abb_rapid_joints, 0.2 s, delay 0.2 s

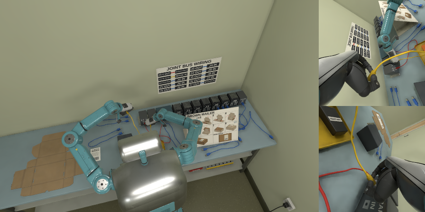R joints 62 42 -69 88 80 -48 -53, 548 -156 70, 33 -5 -94, 13 99 0, 2, tips 18 34 106, 19 57 108, 7 44 63. L joints 118 25 -85 98 92 -65 0, 490 5 397, 31 11 -94, -32 95 0, 2, tips 19 -34 107, 19 -56 108, 7 -45 63. Torso joints 352. Base. Camera -397 26 1492, 61 -18 -78, -34 -94 -5
T_ROB_R: MoveAbsJ [62.3,41.6,-69.5,87.9,80.4,-47.7,-52.6], vmax, fine, tool0;
T_ROB_R: g_MoveTo 1.5;
T_ROB_R: Set_thumb [17.9,34.1,106.0];
T_ROB_R: Set_index [18.5,57.0,107.6];
T_ROB_R: Set_middle [6.5,44.3,63.3];
T_ROB_L: MoveAbsJ [117.9,25.2,-85.3,97.7,92.5,-64.8,0.5], vmax, fine, tool0;
T_ROB_L: g_MoveTo 1.9;
T_ROB_L: Set_thumb [18.7,-33.6,106.5];
T_ROB_L: Set_index [18.6,-56.5,107.7];
T_ROB_L: Set_middle [6.5,-44.6,63.1];
Set_torso [352.0];
Set_base [0.0,0.0,0.0];

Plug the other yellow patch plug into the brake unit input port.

T_ROB_R: MoveAbsJ [62.3,39.2,-68.1,78.4,91.0,-53.5,-65.3], vmax, fine, tool0;
T_ROB_R: g_MoveTo 0.0;
T_ROB_R: Set_thumb [18.7,44.0,100.8];
T_ROB_R: Set_index [20.5,46.1,101.5];
T_ROB_R: Set_middle [6.6,44.3,63.2];
T_ROB_L: g_MoveTo 0.4;
T_ROB_L: Set_thumb [19.2,-43.9,101.7];
T_ROB_L: Set_index [20.5,-45.4,100.5];
T_ROB_L: Set_middle [6.5,-44.6,63.0];
